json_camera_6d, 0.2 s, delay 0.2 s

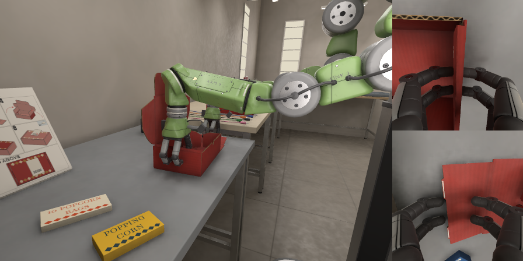R 68 42 1023, -8 99 9, -34 6 -94, 44, tips 18 -30 130, 18 30 130, -18 30 131, -18 -30 130. L -60 103 678, -3 97 25, -34 23 -91, 8, tips 18 11 127, 18 -13 128, -18 -13 129, -18 11 126. Base. Camera 300, 2 -97 -25
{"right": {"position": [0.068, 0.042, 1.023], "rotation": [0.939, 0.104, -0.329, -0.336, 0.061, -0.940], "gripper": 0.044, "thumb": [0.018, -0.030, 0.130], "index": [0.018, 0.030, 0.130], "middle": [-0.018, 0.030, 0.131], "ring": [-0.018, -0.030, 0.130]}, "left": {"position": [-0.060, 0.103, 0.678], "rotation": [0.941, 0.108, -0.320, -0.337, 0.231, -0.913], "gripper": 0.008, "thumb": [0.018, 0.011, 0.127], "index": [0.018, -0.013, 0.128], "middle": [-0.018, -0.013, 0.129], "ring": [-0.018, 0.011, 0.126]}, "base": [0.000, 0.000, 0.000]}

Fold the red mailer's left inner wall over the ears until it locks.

{"right": {"position": [0.060, 0.039, 0.998], "rotation": [0.939, 0.105, -0.329, -0.335, 0.046, -0.941], "gripper": 0.043, "thumb": [0.018, -0.029, 0.131], "index": [0.018, 0.030, 0.130], "middle": [-0.018, 0.030, 0.131], "ring": [-0.018, -0.029, 0.131]}, "left": {"position": [-0.060, 0.104, 0.678], "rotation": [0.941, 0.107, -0.321, -0.337, 0.233, -0.912], "gripper": 0.000, "thumb": [0.018, 0.002, 0.123], "index": [0.018, 0.009, 0.108], "middle": [-0.018, 0.010, 0.109], "ring": [-0.018, -0.007, 0.118]}, "base": [0.000, 0.000, 0.000]}
